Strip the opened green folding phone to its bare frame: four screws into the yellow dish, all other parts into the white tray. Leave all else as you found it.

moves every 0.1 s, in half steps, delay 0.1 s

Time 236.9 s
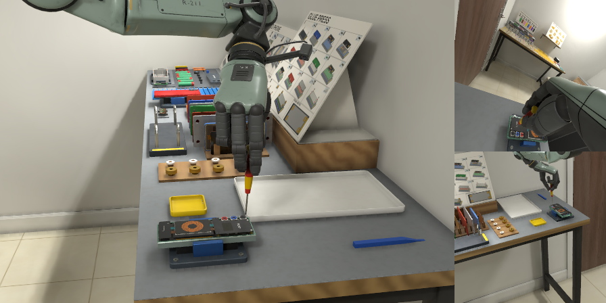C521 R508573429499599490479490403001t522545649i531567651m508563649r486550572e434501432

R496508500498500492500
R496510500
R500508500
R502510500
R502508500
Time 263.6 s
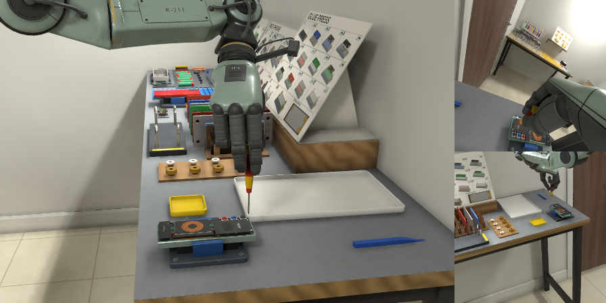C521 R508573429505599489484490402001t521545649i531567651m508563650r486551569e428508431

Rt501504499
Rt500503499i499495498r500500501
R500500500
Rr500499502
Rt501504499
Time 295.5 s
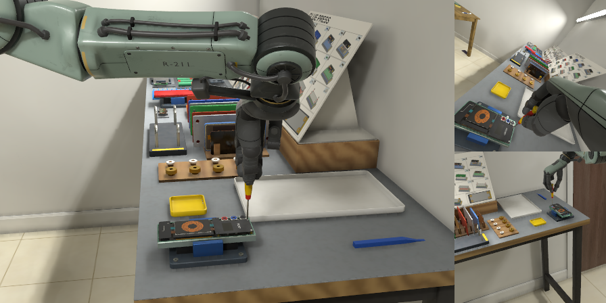C521 R508575426496599510495490599001t522545648i531567651m508563649r486551569e431511395

R502504500500468500500
R500504502498472500500
R500504502498480500500
hold
R500498498500502500500
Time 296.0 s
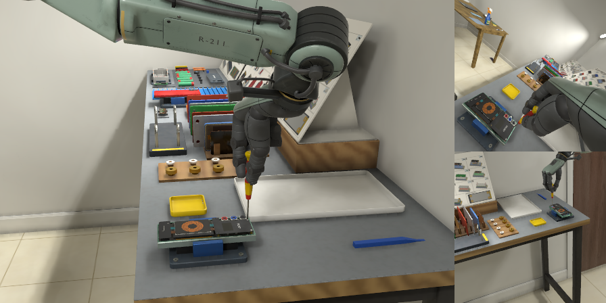C521 R509575426494599508470490595001t522545648i531567651m508563649r486551569e444496397

R498492498500512500500
R498490498500524500500t501504499
R496494498500534500500t501505499
R496496500500538500500
R496498500500540500500
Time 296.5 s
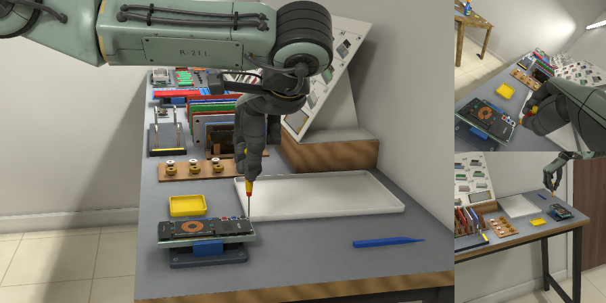C521 R508574425495599509490491599001t521545649i531567651m508563650r486551569e436506396

R496498500500540500500
R496498500500546500500
R496496500500556498500
R494496500500562498500
R494496502500564500500
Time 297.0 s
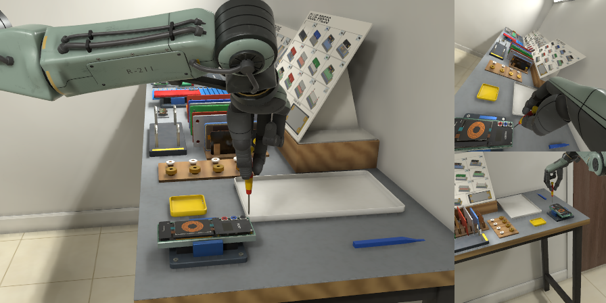C521 R508573425500600510535491593001t521545649i531567651m508563650r486551569e419521396

R496498502500564500500
R496500502500564498500
R496500504500566498500
R496500504500564498500
R496500504498558498500
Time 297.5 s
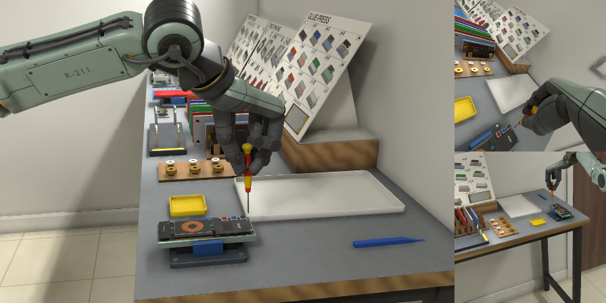C521 R507572426505599509583491555001t521545649i531567651m508563650r486551569e398532400

R498502504498556500500
R500502506498554500500
R500502506498554498500
R498502504498554500500
R500500504498554500500
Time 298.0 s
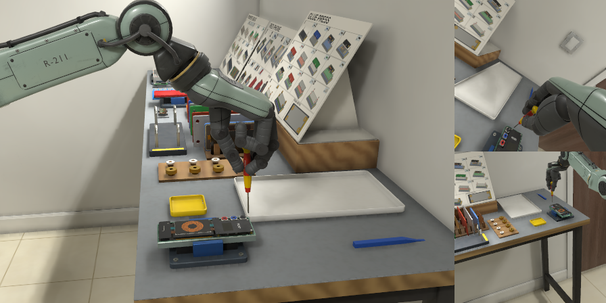C521 R506572427509599505599491504001t521545649i531567651m508563650r486551569e388535404

R500500506498556500500
R500500506498556500500
R502500506498558500500
R502502506498562502500
R504500504498564502500
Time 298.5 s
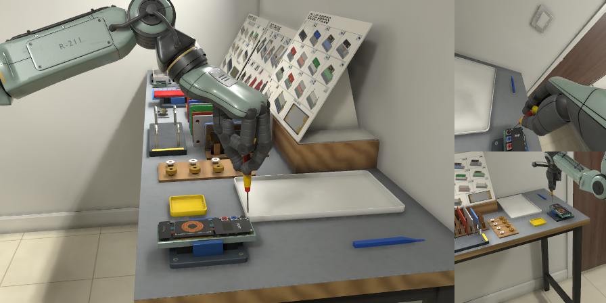C521 R506572428511599500587490452001t521545649i531567651m508563650r486551569e390534410

R504500504498568502500
R504502506498572502500
R504500506498576502500
R504500504498572502500
R504498502500564502500
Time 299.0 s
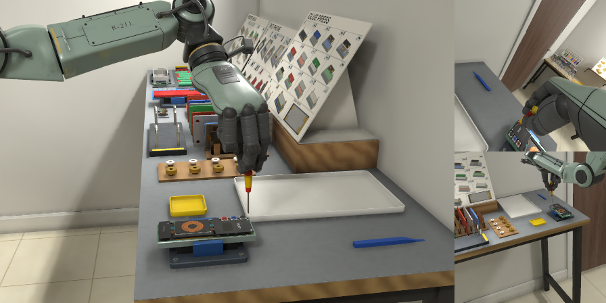C521 R507572428509599493538490408001t521545649i531567651m508563650r486551569e407526421

R504498502500558504500
R504498502500554504500
R504500502500548502500
R502502500500540502500
R500500500500528502500
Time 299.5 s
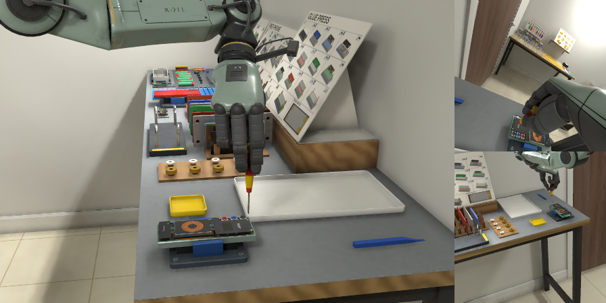C521 R508573429503599490487491401001t521545649i531567651m508563650r486551569e426510430

R500498500
Ri499494498
Rt500504499r500500501
R500500500r500499502
hold
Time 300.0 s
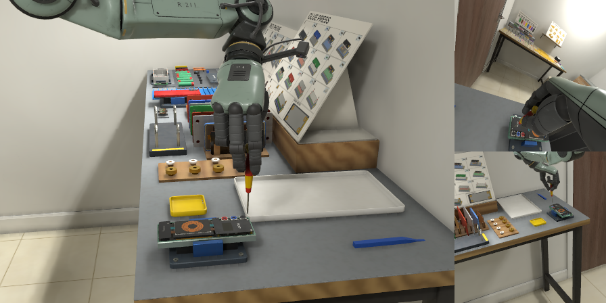C521 R508572429502599490479490403001t521545649i531567651m508563650r486551570e432504431

hold
R500508500502500500500
R498514498504500500500
R498514498
R500510500
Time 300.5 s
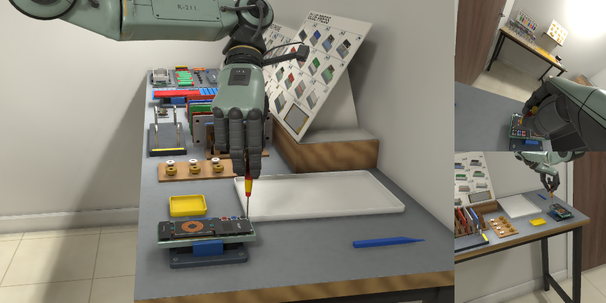C521 R508575429502600491479492403001t521544649i531566650m508563650r486550571e432504431

R500506500
hold
Rt501505498
Rt502506498
Ri498494498r500501499
hold
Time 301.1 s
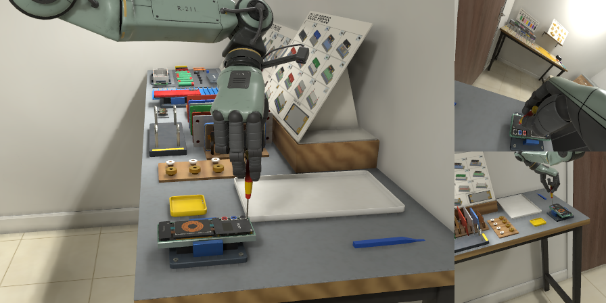C521 R508575429502600492479492403001t521545649i531566650m508563649r486550571e432504431

R500502500r500501498
R500494500
R500486500
R500486500t500504499i499495498
R498492500r500499501
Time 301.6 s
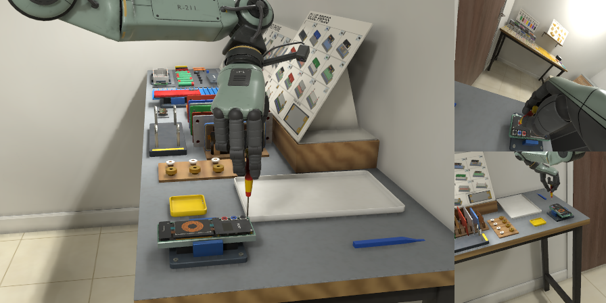C521 R508574429502600492479492403001t521545648i531567651m508563650r486551569e431504431

R498496500r500499502
Rt501504499
hold
hold
R502506500
R502512502498500502500
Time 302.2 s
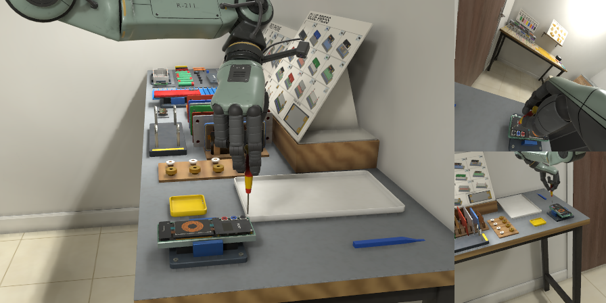C521 R508573429502600492479492403001t521544649i531566650m508563650r486550571e431505431

R502514502
R502510500
R500506500
hold
R498502500t501505498
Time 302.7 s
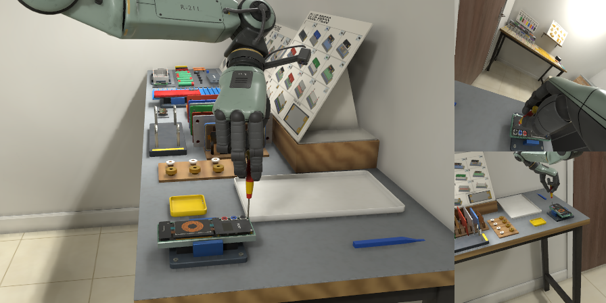C521 R508575429501600491479491403001t521544649i531566650m508563649r486550571e433502432

Rt501506498i498494498
Rr500500499
hold
R500502500500498500500
R498502500500484500500r500501499
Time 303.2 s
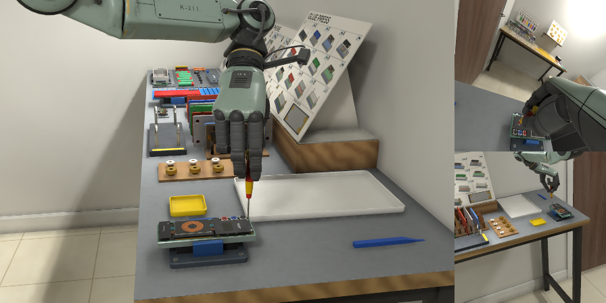C521 R508575429501600491479491403001t521545648i531567650m508563649r486550570e433502432

R498504500500466500500
R496504500500454500500
R494502500500448500500
R494504498500446498500
R496504496500444498500
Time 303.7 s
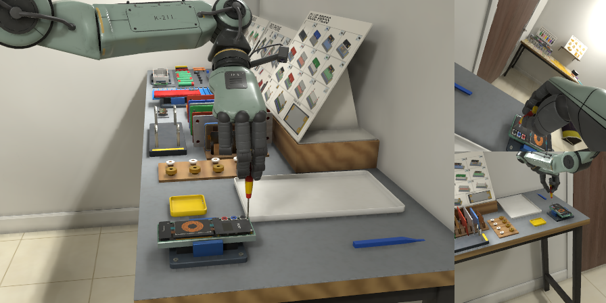C521 R508575429503600492511491401001t521545648i531567650m508563649r486551570e420515428

R496500496500436500500
R494500496500426500500
R494500496500422498500
R494500494500426498500
R496500494500432498500
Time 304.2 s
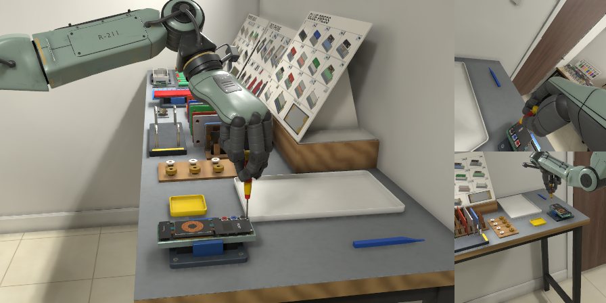C521 R507576428507600495568492427001t521545648i531567650m508563649r486551570e400530417

R500500496502434498500
R500500496502438498500
R498500494500442498500
R498500494500444498500
R500502494502444500500
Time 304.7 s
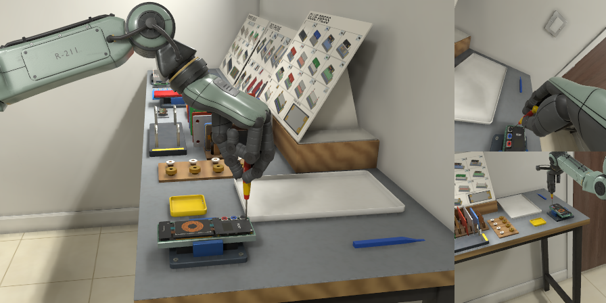C521 R506576427509600500597491479001t521545648i531567650m508563649r486551570e389535407

R502502494502446500500
R502500496502446500500
R502500496502444500500
R502500494502444500500
R502500494502442500500
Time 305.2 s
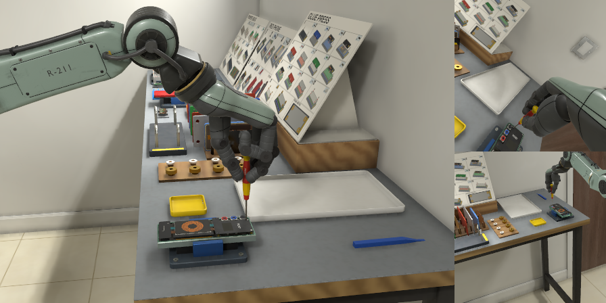C521 R506576427507600505595491531001t521545648i531567650m508563649r486551570e390535403

R504500496502440500500
R504500496500438500500
R504500496500434500500
R504500498502430502500
R506500496502428502500
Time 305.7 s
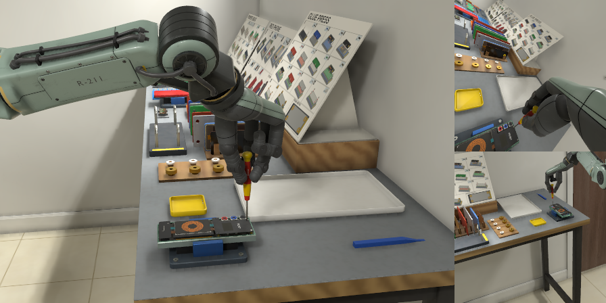C521 R507576426504600508562491578001t521545648i531567650m508563649r486551570e404529398

R506500498500432502500
R504500498500442502500
R504500500500448502500
R504500500500450500500
R504500500500454500500
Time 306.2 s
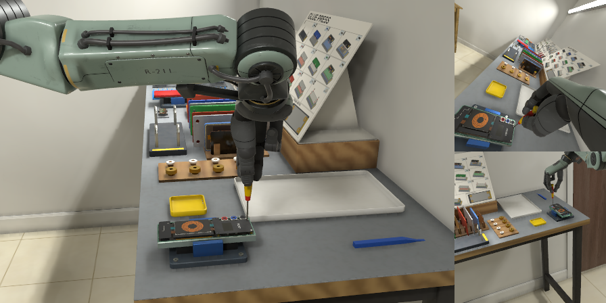C521 R508576425498600509507491599001t521545648i531567650m508563649r486551570e427515395

R504500500500460502500
R504500502500466502500
R502500502500472500500
Rt501505499
R498498500500500500500t501504499i499495498r500499501
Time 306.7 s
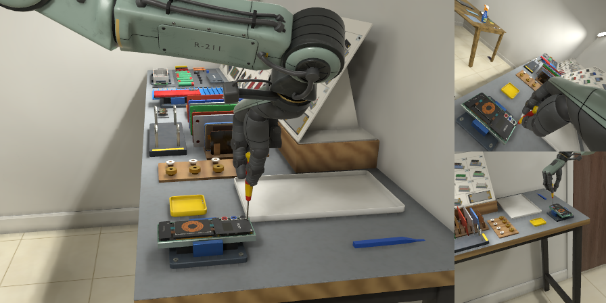C521 R509576426495600508471491595001t521545648i531567650m508563650r486551570e443497397

R498492498498510500500
R498488498498520500500r500499502
R498490500500532500500
R496496500502540500500
R496498500500542500500t501505499i498494499
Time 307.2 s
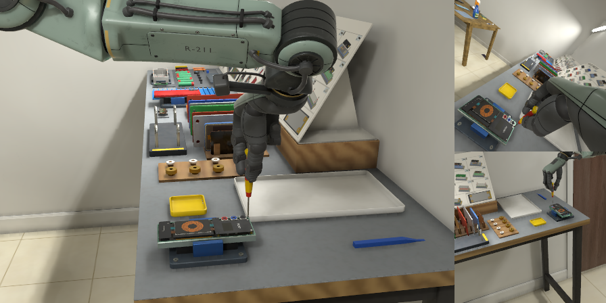C521 R508574425496600508484491598001t521545648i531567650m508563650r486550571e436506396

R496496500500542500500t501506498i498494498r500500499
R498496500500546500500r500501498
R496496502500556500500
R494496502500562498500
R494496502500566498500
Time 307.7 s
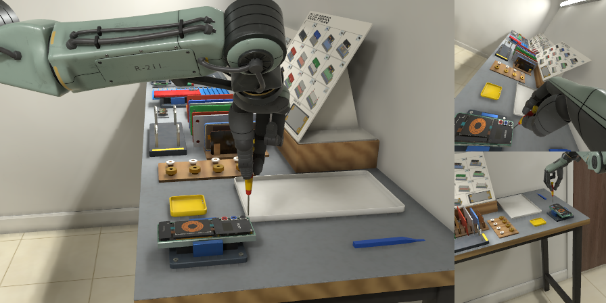C521 R508573425499600509529492595001t521545648i531567650m508563650r486551570e419521396

R494498502500566498500
R496500504500566498500
R498500504500566500500
R498500504500564500500
R498502504500560498500
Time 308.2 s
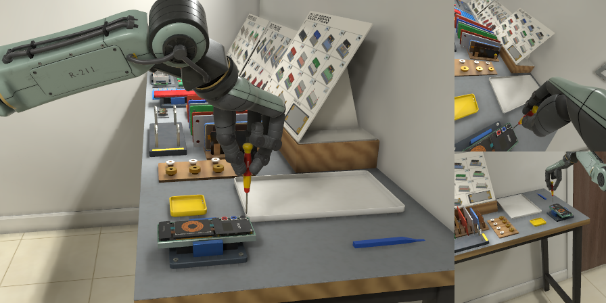C521 R507572426505600508580492560001t521545648i531567650m508563650r486551570e398532400

R498502506498556498500
R498500506498556498500
R498500504498556500500
R500502504498556500500
R502500506498556500500
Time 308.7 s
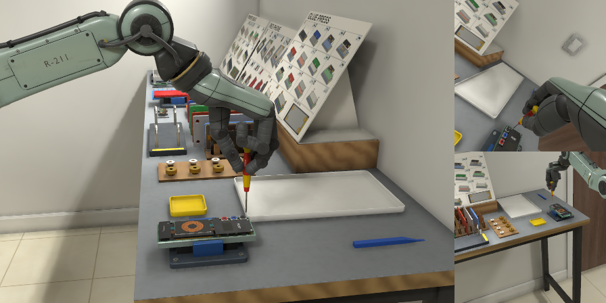C521 R506572427508600505599491509001t521545648i531567650m508563650r486551570e388535404

R500500506498556500500
R500500506498556500500
R502502506498560502500
R504502506498564502500
R504500506498566502500
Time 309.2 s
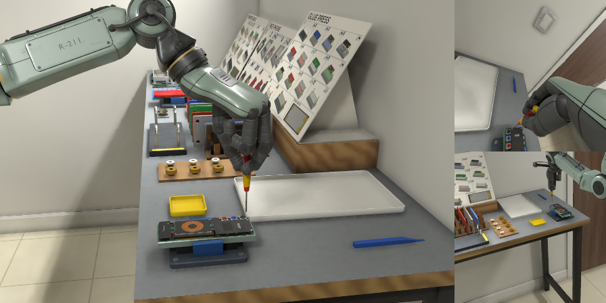C521 R506572428510600500589491455001t521545648i531567650m508563650r486551570e392534410

R504500504498570502500
R504500504498574502500
R504500504498576502500
R504500504498570502500
R504498504498562504500
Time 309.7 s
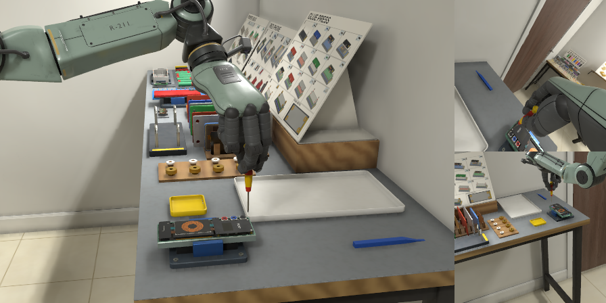C521 R507572428508600494541491409001t521545648i531567650m508563650r486551570e408525422

R504498502500556504500
R504498500500554502500
R502500500500548502500
R502500500500538502500
R502502500500522502500
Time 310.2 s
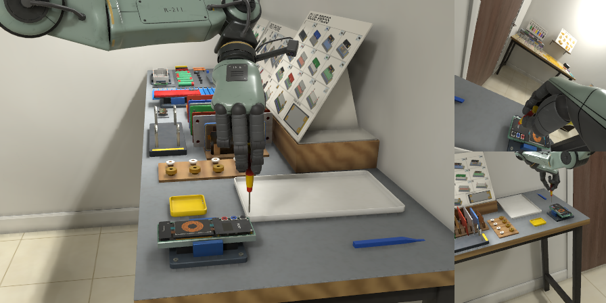C521 R508572429503600491489491401001t521545648i531567650m508563650r486551570e428508430

R500500500500508502500
Rt500503500
Rr500499501
hold
Rt501504499i499495499r500499502
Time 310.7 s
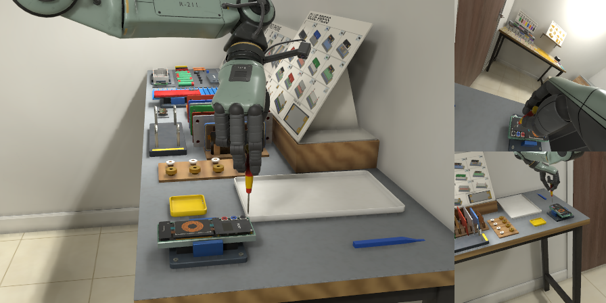C521 R508573429501600490479491403002t521544649i531567650m508563650r486551570e432503431

hold
R500502500502500500500
R500504498506500498500
R500508498
R498510498502500500500
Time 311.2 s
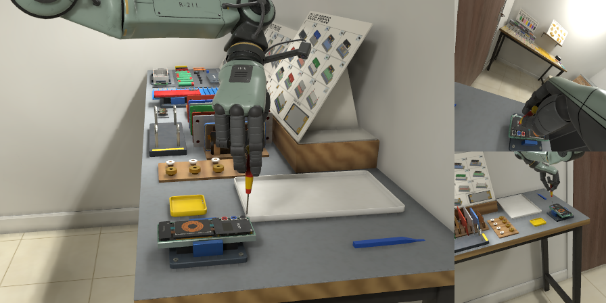C521 R508573429501600492479493403001t521544649i531567651m508563650r487550572e432504431

R500510500
R500510500
R500506500
hold
hold
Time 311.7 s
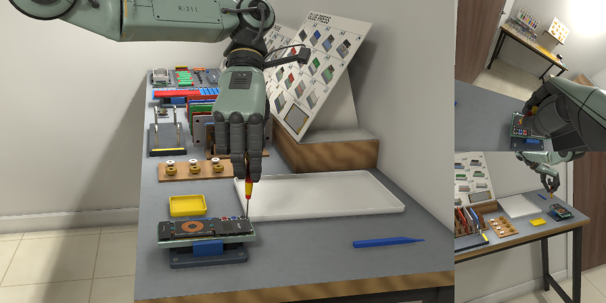C521 R508576429501600493479494402001t521544649i531567651m508563650r487550572e432504430

R500492500
R500484500
R500484500
R500490500
hold
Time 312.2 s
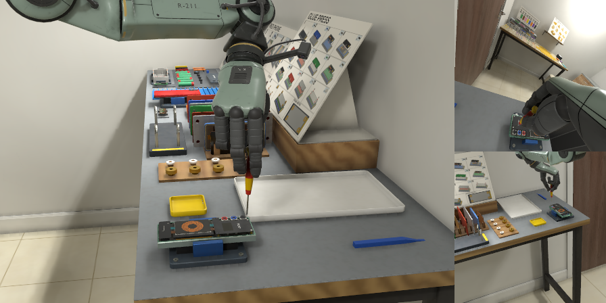C521 R508573429501600493479494402001t521544649i531567651m508563650r487550572e431505430

hold
hold
R500504502496500498500
R498506502494500494500
R498508502
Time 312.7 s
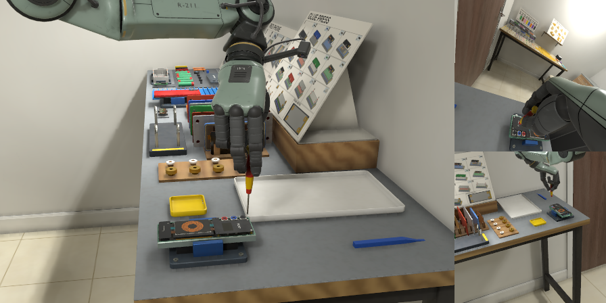C521 R508573429503600491479492403001t521544649i531567651m508563650r487550572e431504430

R498510500498500498500
R500510500
R500508500
R500504500
hold
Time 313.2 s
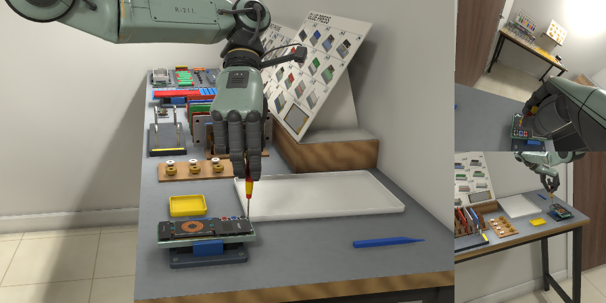C521 R508575429504599490478491403001t521544649i531567651m508563650r487550572e431505431

Rt501505499i499494498
Rt501506498
Rr500501499
Rr500501498
R500502500500496500500
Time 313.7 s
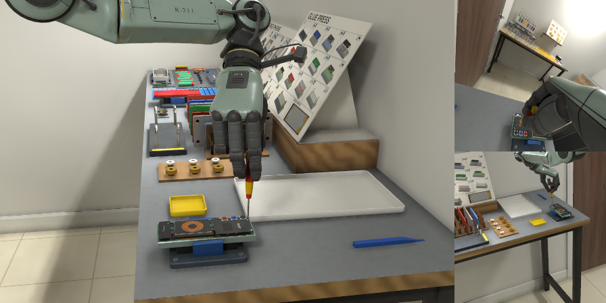C521 R508575429504599490478491403001t521545649i532566651m508563650r486550571e431505431

R498504500500480500500
R496504500500462502500
R494504500500452500500
R496504498500446500500
R496504496500440500500
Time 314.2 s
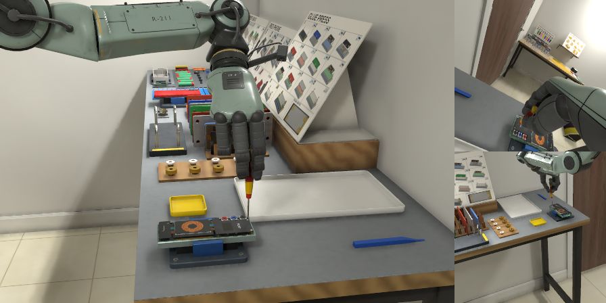C521 R508575429507599492508491401001t521545649i532566651m508563649r486551570e421514428

R496504496500436500500
R494504496500430500500
R494504496500424498500
R494504494500424498500
R496504494500430498500
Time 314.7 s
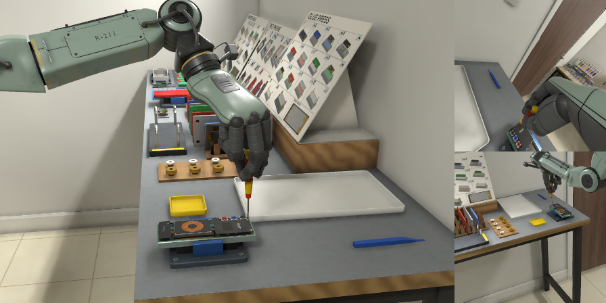C521 R507575428510599497567491426001t521545649i532566651m508563649r486551570e401529417

R498504494502434500500
R498504496502438500500
R498504496500440498500
R498504494500442500500
R498504494502444500500
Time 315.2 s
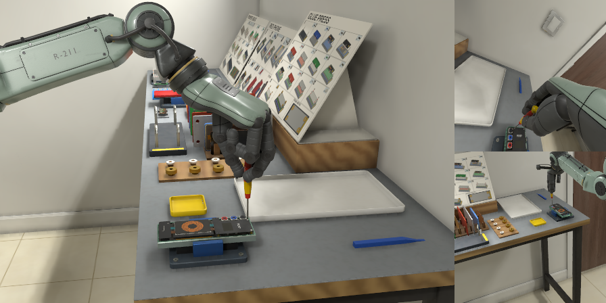C521 R506575427510599503597491477001t521545649i532566651m508563649r486551570e389535408

R500504494502446500500
R500504494502446500500
R502504496502444500500
R502504496500444500500
R502504496500442500500
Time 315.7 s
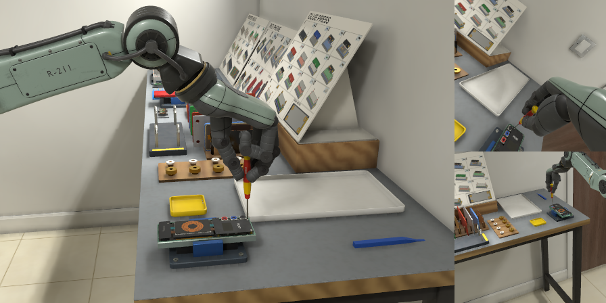C521 R507575427507599508595491529001t521545649i532566651m508563649r486551570e390535403

R502504496502440500500
R502504496502438502500
R504504496500436502500
R504504496500432500500
R504504496502430502500
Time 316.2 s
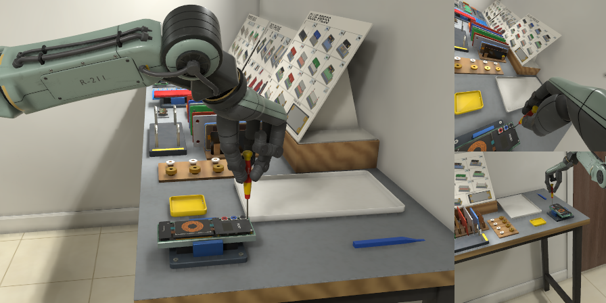C521 R507575426502600510564492577001t521545649i532566651m508563649r486551570e403530398

R504504498502430502500
R504504498500438502500
R504504498500448502500
R502504500500452502500
R502504500500452500500
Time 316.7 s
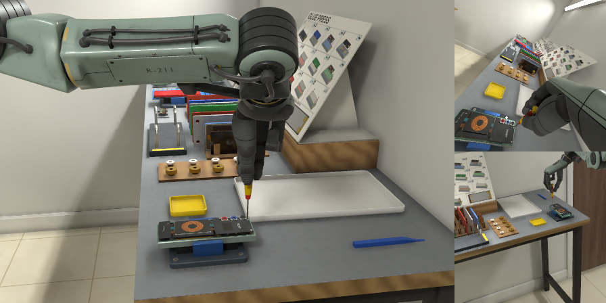C521 R508575426495599510511491599001t521545649i532566651m508563649r486551570e425516395

R502504500500456500500
R502502500500466502500
R502502502498472502500
R502504502498472500500
R500502502500478500500
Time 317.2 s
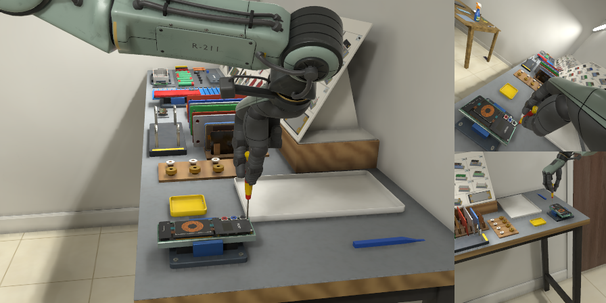C521 R509575426492599507477491597001t521545649i532566651m508563649r486551570e441500396

hold
R500500498500502500500
R500494498500510500500
R498490500500520500500
R498490500500530500500t501505499
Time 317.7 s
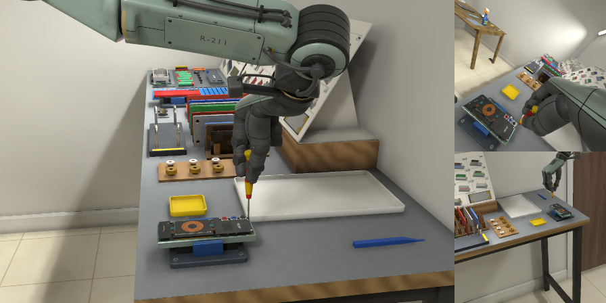C521 R509574426492599507475491596001t521545649i532566651m508563650r486551570e444496397

R496496500500536500500
R496498498500540500500
R496498500500540500500t502506498i498494497
R496496500500542498500
R496496500500550498500
